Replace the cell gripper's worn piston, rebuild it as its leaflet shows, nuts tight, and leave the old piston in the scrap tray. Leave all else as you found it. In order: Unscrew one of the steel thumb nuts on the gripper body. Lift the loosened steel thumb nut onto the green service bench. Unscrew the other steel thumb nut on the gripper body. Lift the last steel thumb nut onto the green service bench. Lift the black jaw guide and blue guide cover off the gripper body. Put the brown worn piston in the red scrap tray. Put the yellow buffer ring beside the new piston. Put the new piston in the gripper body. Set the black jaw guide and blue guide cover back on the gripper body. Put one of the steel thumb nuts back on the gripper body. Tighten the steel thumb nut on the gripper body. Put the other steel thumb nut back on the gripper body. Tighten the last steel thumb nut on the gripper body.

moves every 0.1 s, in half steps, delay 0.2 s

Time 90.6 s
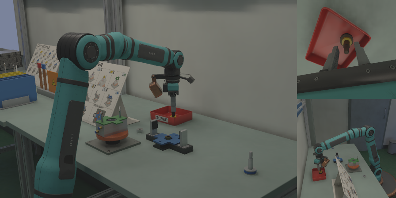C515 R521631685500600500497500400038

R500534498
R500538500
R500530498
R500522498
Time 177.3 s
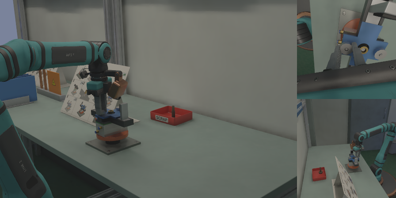C515 R448610615500600500551500586027

R498498499500630500500
R498498499500632500500
R500498500500612500500
R500498498500570500500
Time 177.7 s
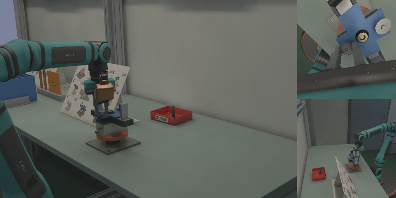C515 R448610615500600500597500522027

hold
hold
hold
hold
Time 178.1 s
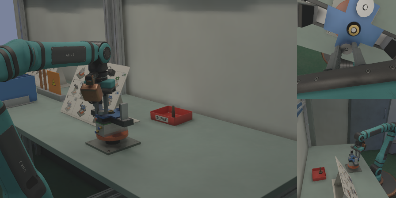C515 R448610615500600500596500472027

R499498498500500500510
R499498498500500500507
hold
hold
R498500501500478500500
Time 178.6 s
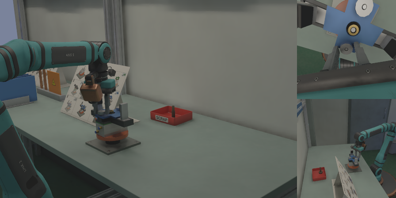C515 R448610615500600500596500472034

R498500501500438500500
R498498501500398500500
R498498498500376500500
R498498498500370500500
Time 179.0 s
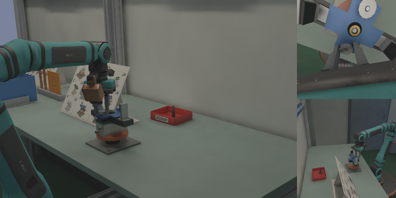C515 R448610615500600500598500479034

R498498498500370500500
R500498500501370498500
R500498500501370498500
R499498499501370499500
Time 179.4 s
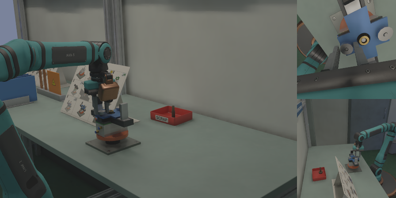C515 R448610615499600500581501558034

R499498498500370500500
R497498499500368500500
R498498498500368500500
R498498498500370500500
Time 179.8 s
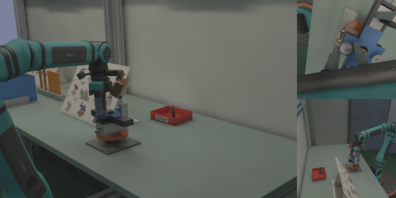C515 R448610615500600500525500597034

R499498498500370500500
R500498500500370500500
R500498500502370501500
R500500500501370502500
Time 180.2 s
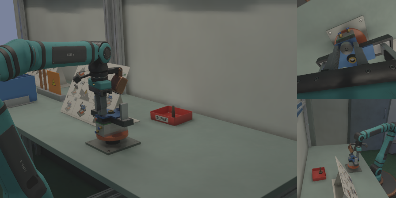C515 R448610615500600499439500580034

R499500498502368499500
R497498499502368499500
R498498498500370500500
R498498500500370500500
